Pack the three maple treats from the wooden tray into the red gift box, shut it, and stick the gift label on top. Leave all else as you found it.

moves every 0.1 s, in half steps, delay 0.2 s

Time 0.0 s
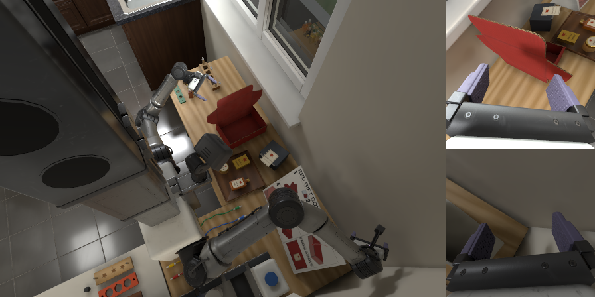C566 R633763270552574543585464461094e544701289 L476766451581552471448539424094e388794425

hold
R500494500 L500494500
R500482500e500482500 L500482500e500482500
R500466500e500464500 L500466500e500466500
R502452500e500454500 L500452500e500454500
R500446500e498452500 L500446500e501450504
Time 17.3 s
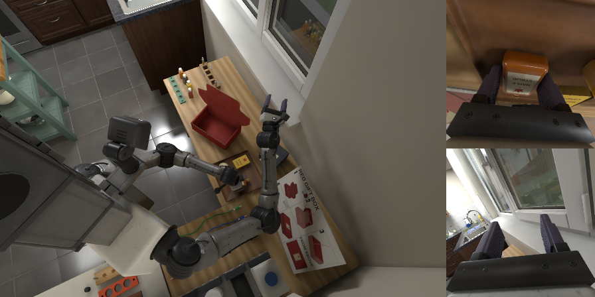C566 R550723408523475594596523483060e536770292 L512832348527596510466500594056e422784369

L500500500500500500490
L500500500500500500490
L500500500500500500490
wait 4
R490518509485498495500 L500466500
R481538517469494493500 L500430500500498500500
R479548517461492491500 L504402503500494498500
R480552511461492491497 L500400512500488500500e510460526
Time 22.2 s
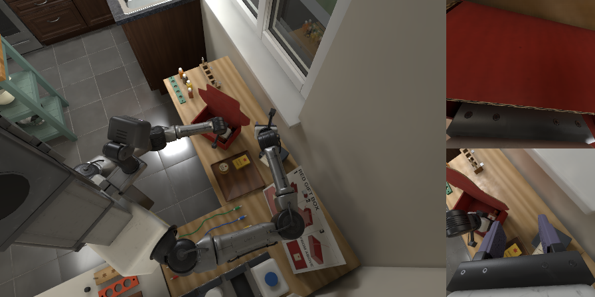C566 R540761397502564577600500497054e551738281 L493832424517596524419500559062e409775387

hold
L500454500
L500408498e482468532
L505384495500502500500e484458534
L510398479500506500506e494462525
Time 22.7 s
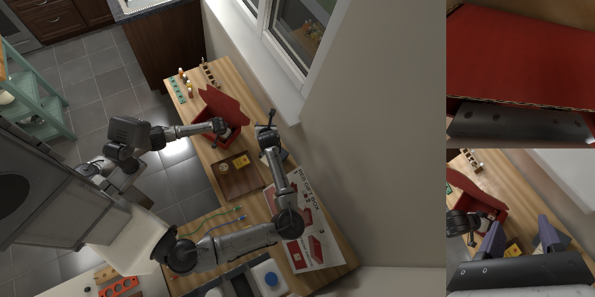C566 R540761397502564577600500497054e551738281 L493830423517596523419500559062e408775388

L522434441500516500500e503484507
L532472408500526500510e512504490
L539498391500530500500e522514479
L539504391500530500504e526514476
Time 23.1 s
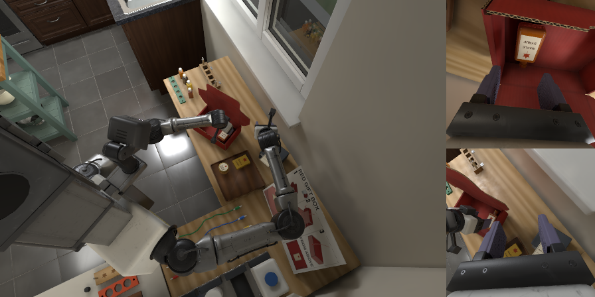C566 R540761397502564577600500497054e551738281 L496809418519595523422500563063e406768394

L541506391500530500500e531514473
L541506391498530500505e535510471
L541506389498530500500
L535506398500528500500
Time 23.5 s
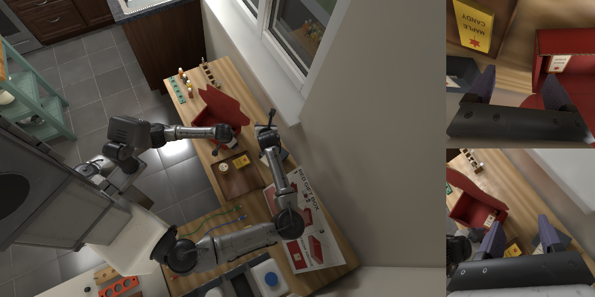C566 R540761397502564577600500497054e551738281 L503809396523595519438500578076e411771389

L523504435500518500500
L508502477
hold
hold
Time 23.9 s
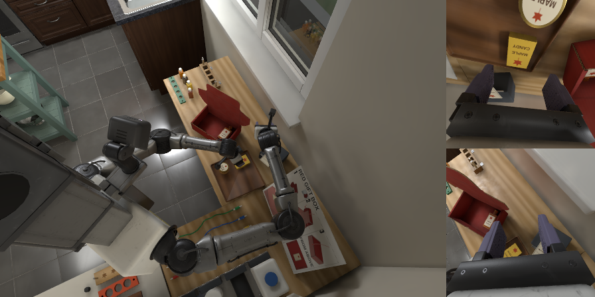C566 R540761397502564577600500497054e551738281 L511811376526596514453500588081e418773383

hold
hold
L514532511500502500500
L529564519500502500496
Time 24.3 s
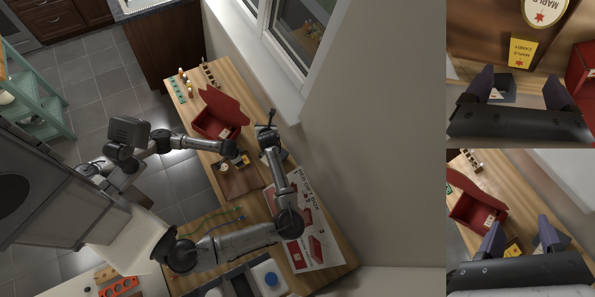C566 R540761397502564577600500497054e551738281 L511811376526596514453500589081e418773383

L528578517500502500500
L519570509
L507564507
L502554502
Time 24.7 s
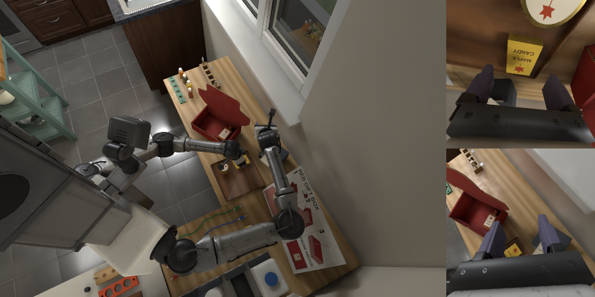C566 R540761397502564577600500497054e551738281 L515821378526596513455500589081e421775378

L500534500500500500496
hold
L500500502500500500496
L500498502
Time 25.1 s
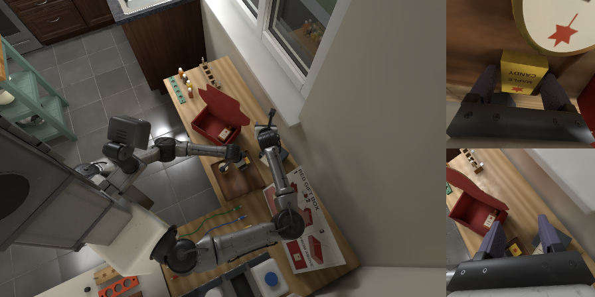C566 R540761397502564577600500497054e551738281 L516832379526596513455500589073e423778374

L500498500500500500496
hold
L500500500500500500496
hold
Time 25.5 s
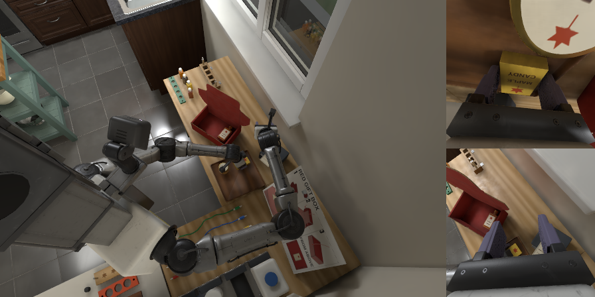C566 R540761397502564577600500497054e551738281 L516832379526596513455500589065e423778374

L500500500500500500496
hold
L500500500500500500496
hold
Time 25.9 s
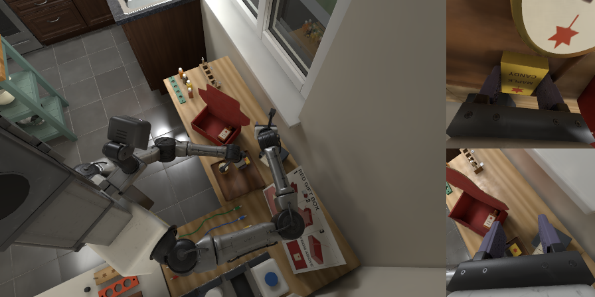C566 R540761397502564577600500497054e551738281 L516832379526596513455500589057e423778374

L500500500500500500496
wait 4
L500466500
L500428500e498472526
L501400504500496500500e501460533
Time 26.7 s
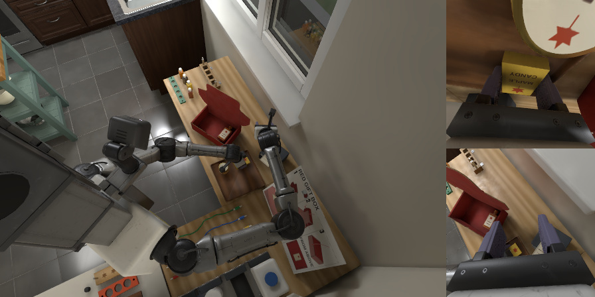C566 R540761397502564577600500497054e551738281 L516831379526596513455500589054e423778374

L494400511500490500500e497464532
L472422534500484500500e477476539
L447450562500482500500e453486549
L429478583500482502500
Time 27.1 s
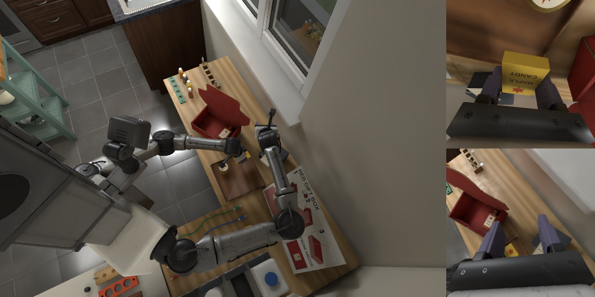C566 R540761397502564577600500497054e551738281 L515812380526595514451500587054e422772380

L424492589500482502500
L426500589500482500500
L426500589500482500500
L424498589500484500500
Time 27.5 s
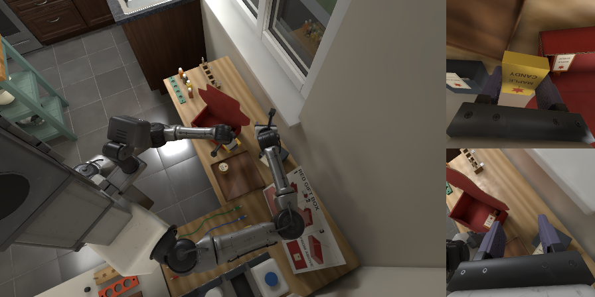C566 R540761397502564577600500497054e551738281 L501807397523596517440500580054e410770390

L424498589500484500500
L426500587500482500500e436490530
L426498587500482500500
L426496589502482500500
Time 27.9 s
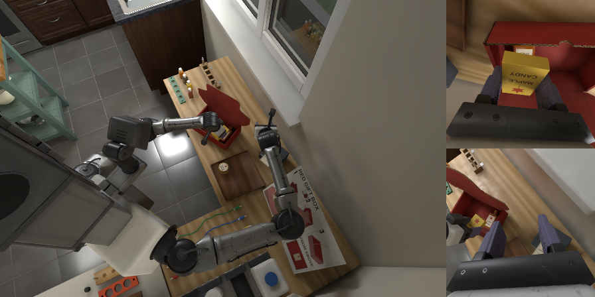C566 R540761397502564577600500497054e551738281 L485807416521596520430501572054e396771397

L428502587500484500500
L442518577500484500500
L461534562500486502500
L482526535
